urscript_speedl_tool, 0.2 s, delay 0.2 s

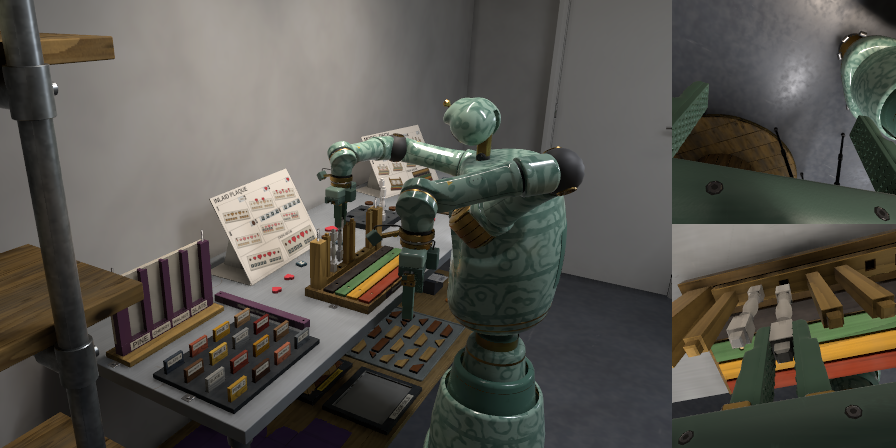R 16 639 1733, -1 100 1, 52 0 85, 15. L 159 564 1078, 0 100 -1, 29 1 96, 110. Base. Camera 839, 0 35 94, 100 0 0

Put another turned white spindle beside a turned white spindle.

speedl(in_tool([0.002, 0.001, 0.055, 0.03, -0.03, 0.00]), a=5) # right
rq_move(237) # right
speedl(in_tool([0.000, 0.000, 0.000, 0.00, 0.00, 0.00]), a=5) # left
rq_move(0) # left
set_base([0.000, 0.000, 0.00])
